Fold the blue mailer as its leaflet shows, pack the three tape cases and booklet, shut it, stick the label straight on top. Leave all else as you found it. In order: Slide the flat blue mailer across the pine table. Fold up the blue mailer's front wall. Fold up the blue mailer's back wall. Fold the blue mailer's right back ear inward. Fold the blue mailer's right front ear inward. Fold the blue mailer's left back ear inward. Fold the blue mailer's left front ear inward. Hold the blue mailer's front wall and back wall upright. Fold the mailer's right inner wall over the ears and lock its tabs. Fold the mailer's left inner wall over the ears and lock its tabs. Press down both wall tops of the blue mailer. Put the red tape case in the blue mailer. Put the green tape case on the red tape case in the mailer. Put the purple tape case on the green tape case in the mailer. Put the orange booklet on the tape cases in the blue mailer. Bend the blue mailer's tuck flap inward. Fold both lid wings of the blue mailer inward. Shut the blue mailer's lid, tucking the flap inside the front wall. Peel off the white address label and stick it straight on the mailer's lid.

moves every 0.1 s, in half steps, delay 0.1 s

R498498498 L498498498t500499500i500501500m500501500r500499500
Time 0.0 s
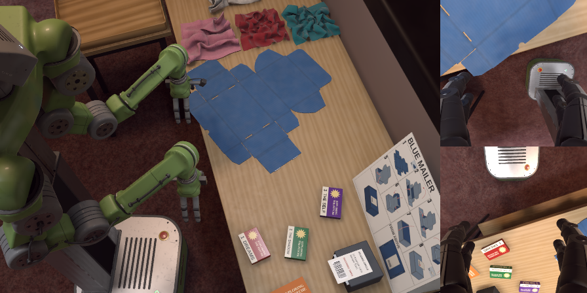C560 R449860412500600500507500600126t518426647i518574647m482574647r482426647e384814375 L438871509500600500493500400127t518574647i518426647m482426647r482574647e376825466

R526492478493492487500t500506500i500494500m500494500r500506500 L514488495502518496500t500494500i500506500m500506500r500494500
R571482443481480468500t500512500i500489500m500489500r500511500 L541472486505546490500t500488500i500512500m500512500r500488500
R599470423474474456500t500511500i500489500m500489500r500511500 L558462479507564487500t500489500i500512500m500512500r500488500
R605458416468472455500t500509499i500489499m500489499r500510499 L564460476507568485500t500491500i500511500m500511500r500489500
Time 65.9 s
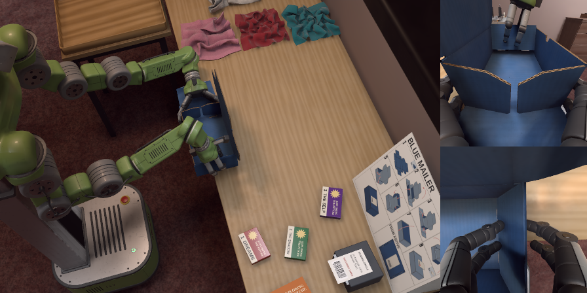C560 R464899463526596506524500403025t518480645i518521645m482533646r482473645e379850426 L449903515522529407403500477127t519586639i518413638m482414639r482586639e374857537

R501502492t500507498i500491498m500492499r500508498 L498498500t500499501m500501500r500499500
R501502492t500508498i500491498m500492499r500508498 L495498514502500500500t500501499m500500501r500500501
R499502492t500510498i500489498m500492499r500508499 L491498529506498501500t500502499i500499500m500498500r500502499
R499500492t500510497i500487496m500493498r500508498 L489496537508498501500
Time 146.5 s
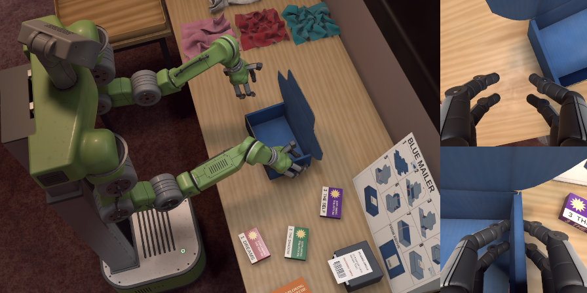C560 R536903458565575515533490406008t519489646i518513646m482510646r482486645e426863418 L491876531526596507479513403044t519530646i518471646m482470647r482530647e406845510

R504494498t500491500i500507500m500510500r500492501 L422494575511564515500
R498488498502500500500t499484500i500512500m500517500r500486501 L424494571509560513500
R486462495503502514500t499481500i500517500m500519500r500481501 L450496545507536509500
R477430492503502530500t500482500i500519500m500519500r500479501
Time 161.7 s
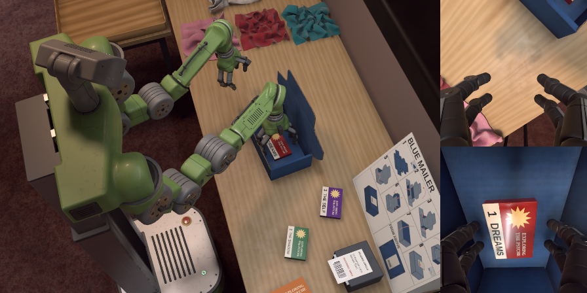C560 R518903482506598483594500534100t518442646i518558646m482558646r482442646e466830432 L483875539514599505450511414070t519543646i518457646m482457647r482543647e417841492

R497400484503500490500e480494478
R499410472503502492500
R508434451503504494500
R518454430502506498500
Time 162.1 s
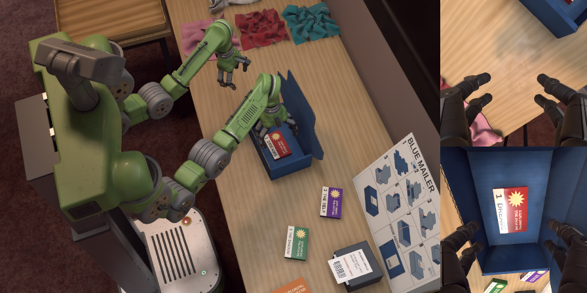C560 R518883478513598487594492533100t518442646i518558646m482558646r482442646e462830425 L483875539514599505450511414070t519543646i518457646m482457647r482543647e417840492

R522476410502508502500
R527490395502510502500
R528498389502510500500
R528498387502510500500
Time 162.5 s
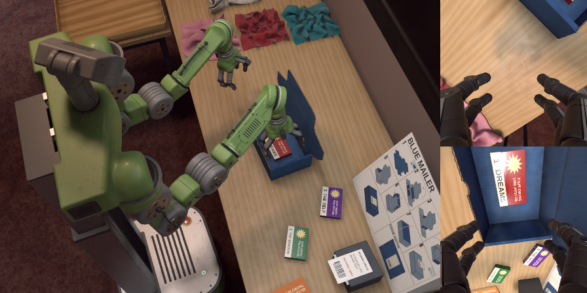C560 R523879462513599489595491528100t518442646i518558646m482558646r482442646e461832415 L483875539514599505450511414070t519543646i518457646m482457647r482543647e417840492

R526498387502510502500
R524500387502510502500
R520504390502512502500e492520451
R514510390504514502500
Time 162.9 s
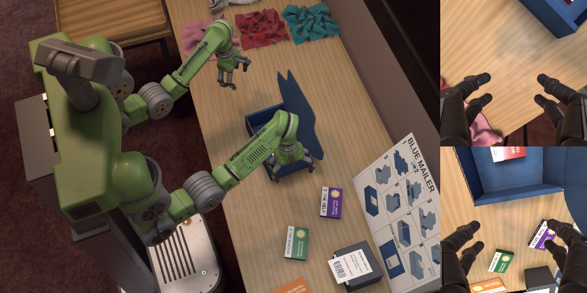C560 R529879435511599491598491520100t518442646i518558646m482558646r482442646e458836399 L483875539514599505450511414070t519543646i518457646m482457647r482543647e417841492

R506514389506520501500
R498518390508526501500
R492524390510528503500
R490526390510528503500
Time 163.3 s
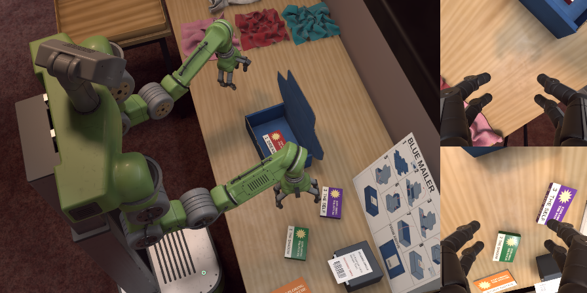C560 R530882414509599495599491506100t518442646i518558646m482558646r482442646e454839391 L483875539514599505450511414070t519543646i518457646m482457647r482543647e417841492

R488526391508528503500
R489524399508526503500e487516471 Le502498500
R492514438504518504500
R498504480
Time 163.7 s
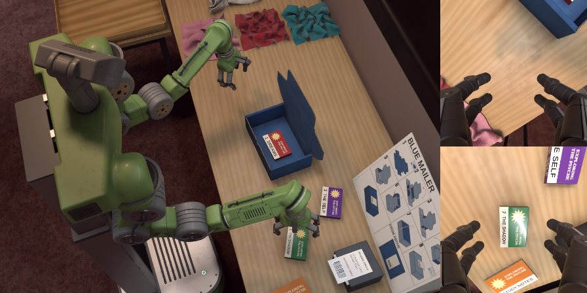C560 R528889389506600503598494483100t518442646i518558646m482558646r482442646e449843382 L483875539514599505450511414070t519543646i518457646m482457647r482543647e417841492

hold
R498498500
R498504500t500502500i500496500m500496500r500503500e500492500
R502538498499500506500t500508500i500490500m500491500r500509500
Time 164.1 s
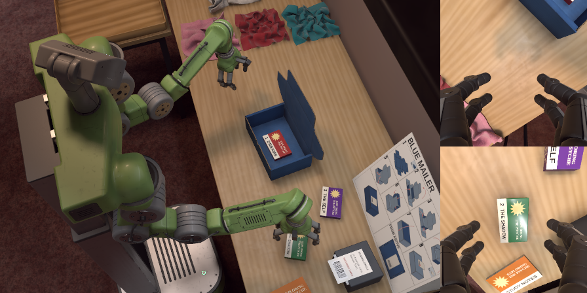C560 R528889388505600502598495482100t518442646i518558646m482558646r482442646e449843382 L483875539514599505450511414070t519543646i518457646m482457647r482543647e417841492

R504570498497500510500t500512500i500486500m500487500r500513500
R504570500497500506500i500487500m500487500r500513500
R502548500t500506500i500487500m500487500r500513500
R498534500t500504500i500487500m500488500r500512500
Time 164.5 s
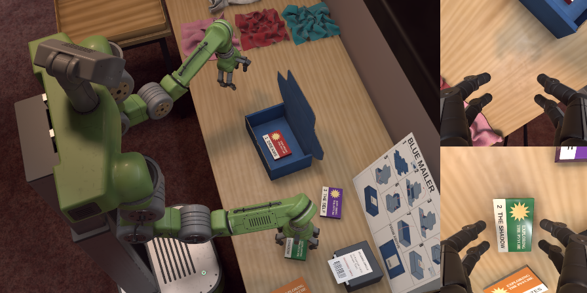C560 R529900388500600500598500482077t518452646i518546646m482546646r482454646e452844383 L483875539514599505450512414070t519543646i518457646m482457647r482543647e417840492

R496526500t500505500i500489500m500489500r500511500
R496516500t500507500i500500501m500500501r500500501
Rt500509500m500501500r500501500
Rt500503500i500494500m500494500r500506500
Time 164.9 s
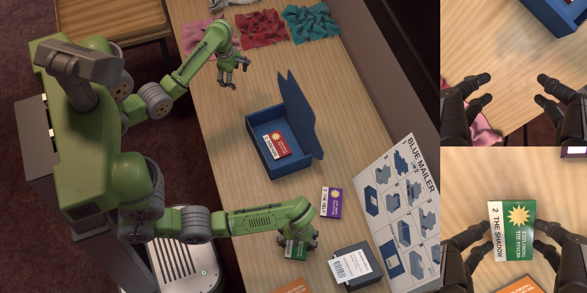C560 R529904388501600500598499481065t518458647i518539646m482539646r482459646e452846383 L482875539515599505450512414070t519543646i518457646m482457647r482543647e417840492

Rt500509499i500478496m500479496r500519497
Rt500517497i500467492m500467492r500530494
R496502498t500522496i500465491m500466491r500534492
hold
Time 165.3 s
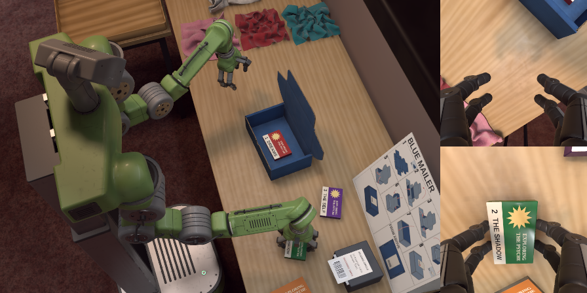C560 R529906388501600500598499482063t518459647i518538646m482538646r482459646e451847383 L483875539514599505450511414070t519543646i518457646m482457647r482543647e417840492

Ri500467491
hold
R498496500
R498468500
R498436500502500496500
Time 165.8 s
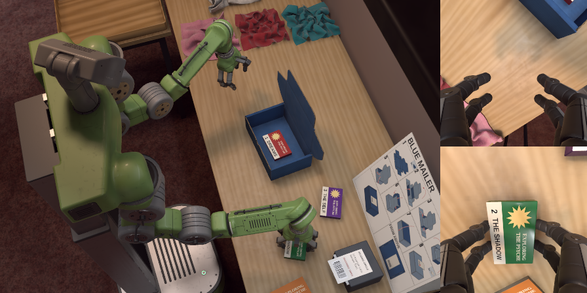C560 R529906388500600500598500482063t518459647i518538646m482538646r482459646e451847383 L483875539514599505450511414070t519543646i518457646m482457647r482543647e417840492

R498418500
R496416498502500496500
R498418498502500496500e502472500
R498426500502500496500e506474499
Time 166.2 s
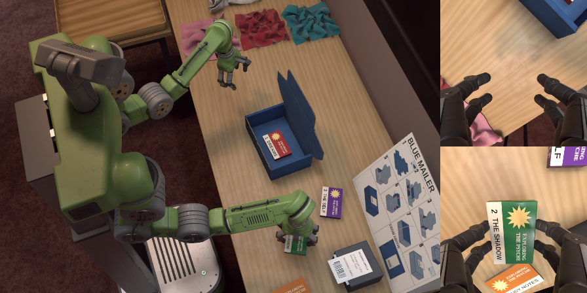C560 R528888388504600501598496482063t518459647i518538646m482538646r482459646e450840382 L483875539514599505450511414070t519543646i518457646m482457647r482543647e417840492

R498454500
R500482498
hold
hold
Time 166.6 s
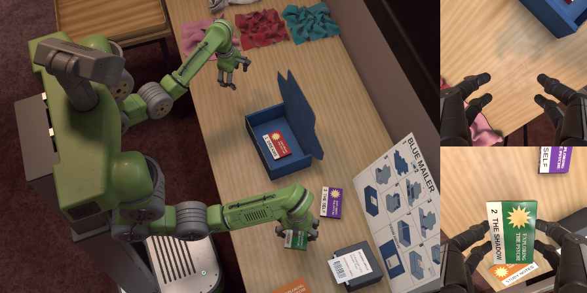C560 R528880388505600501598495482063t518459647i518538646m482538646r482459646e451837382 L483875539514599505450511414070t519543646i518457646m482457647r482543647e417840492

hold
hold
R498498500
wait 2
R502496548500486498500
R504494594500472496500
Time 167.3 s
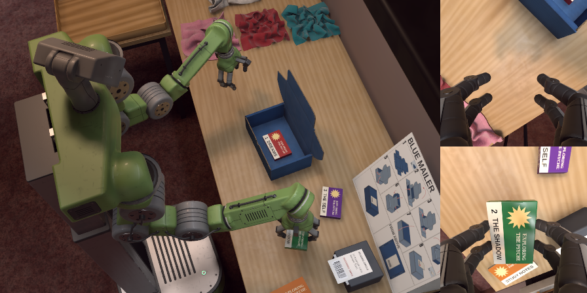C560 R529880388505600501598495482063t518459647i518538646m482538646r482459646e451837382 L483875539514599505450511414070t519543646i518457646m482457647r482543647e417840492

R506494612499466494500
R506494612499466494500
R502494612499466494500
R498494609501466494500e517506537 Le502498500
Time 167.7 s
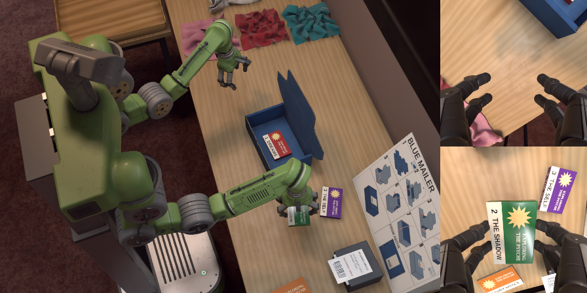C560 R531879414509600502599491508063t518459647i518538646m482538646r482459646e454837391 L483875539514599505450512414070t519543646i518457646m482457647r482543647e417840491

R494494609502474496500
R488496610500482498500
R482498608500488498500
R475498607502492500500
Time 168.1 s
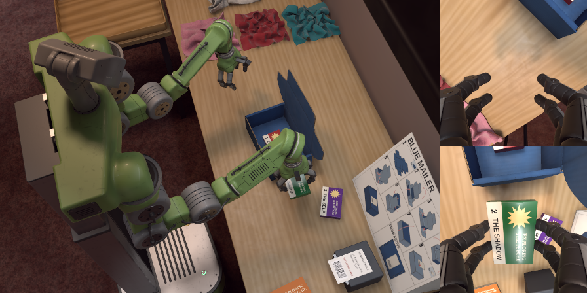C560 R530879435510599503596489524063t518459647i518538646m482538646r482459646e457836398 L483875539514599505450512414070t519543646i518457646m482457647r482543647e417840491

R473498607502494500500
R473498607500494500500
R471498605500494500500
R473500603502494502500
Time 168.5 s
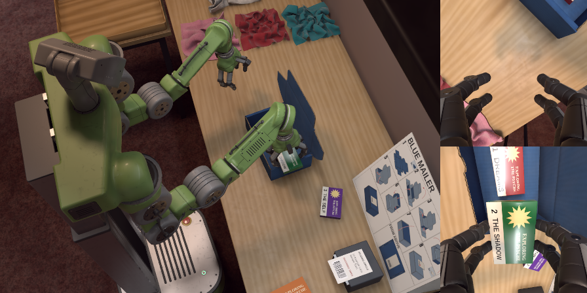C560 R524879462510599502595490530063t518459647i518538646m482538646r482459646e461831412 L483875539514599505450512414070t519543646i518457646m482457647r482543647e416840491

R476514591500496502500
R479530576500496504500
R486556549499496508500
R496576522497498512500
